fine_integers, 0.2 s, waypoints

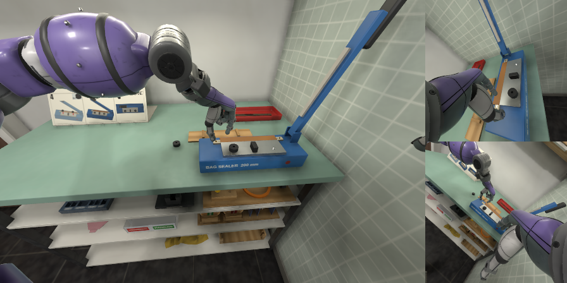R 338 -152 261, 0 0 -100, 80 60 0, 96, tips 15 -12 123, 21 106 124, 4 106 125, -13 107 122. L 530 134 112, 0 0 -100, -86 50 0, 24, tips 15 -20 124, 15 -73 126, 6 -45 72, -10 -40 66. Base. Head 22 37. Camera 214 32 336, 74 30 -61, 37 -93 0
33809,-15177,26102,-14056,-28092,83,9600,1498,-1205,12306,2109,10565,12424,397,10633,12532,-1252,10669,12163,53012,13393,11238,15654,-27204,61,2375,1504,-2036,12413,1497,-7348,12556,611,-4473,7151,-1038,-4046,6585,0,0,0,3805,6509

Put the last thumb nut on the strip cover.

33809,-15172,26100,-14055,-28090,91,9600,1492,-1200,12307,2113,10562,12425,393,10631,12533,-1256,10666,12164,53492,17658,11261,19688,-24416,-22,2348,1465,-2009,12413,1482,-7389,12559,613,-4354,7366,-1044,-4086,6566,67,3,-1,3799,6508
